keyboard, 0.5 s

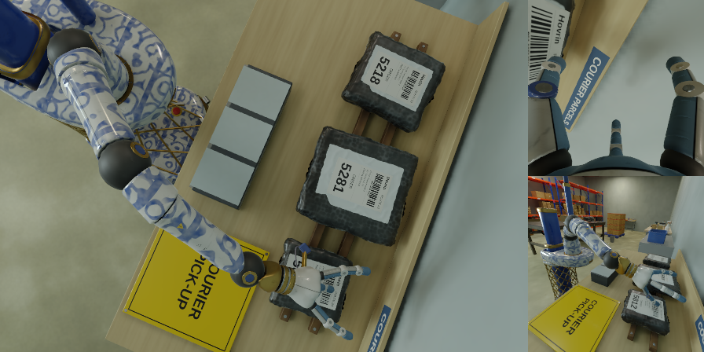R 200 936 -164, 90 32 -29, 31 -95 -9, 142, tips 0 -82 146, 71 41 146, -71 41 146. Base. Camera 1962, 1 99 12, 100 -1 0

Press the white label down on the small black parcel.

> a3 f20 w1 l1
